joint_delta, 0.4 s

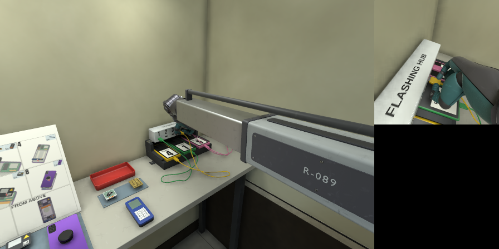R joints -5 86 314 -31 -67 102, 939 4 853, 35 18 -92, 17 -98 -12, 0, tips 18 35 104, 19 59 103, 7 32 70, -8 29 64, -17 31 57. Torso joints 594. Base. Camera 108 333 1253, 86 -37 -36, -40 -92 -1

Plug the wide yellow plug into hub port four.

R501499506500505495500t505518488i503485490m500500501r500500499l501500501 B500500500
